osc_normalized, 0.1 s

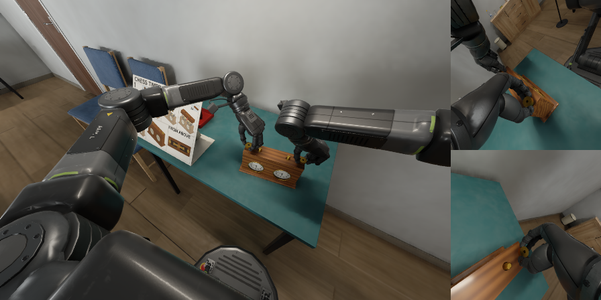R 489 -85 919, -1 0 -100, 47 -88 0, 18, tips 14 30 124, 25 62 125, 6 63 125, -10 42 56, -22 42 51. L 487 112 919, 0 -1 -100, 34 94 -1, 18, tips 15 -30 124, 24 -63 125, 6 -63 125, -10 -43 56, -22 -42 51. Base. Camera 102 32 1346, 59 27 -76, 39 -92 -3

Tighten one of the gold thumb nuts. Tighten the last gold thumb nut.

[0.000, 0.000, 0.000, -0.001, 0.003, 0.018, 0.60, 0.000, 0.000, 0.000, 0.001, 0.011, 0.001, 0.000, 0.011, 0.001, 0.000, 0.000, 0.000, 0.000, 0.000, 0.000, 0.000, -0.002, 0.001, -0.004, -0.001, 0.018, 0.59, 0.003, 0.006, 0.000, 0.001, -0.011, 0.000, -0.001, -0.008, 0.001, 0.000, 0.000, 0.000, 0.000, 0.000, 0.000, 0.000, 0.000, 0.000]
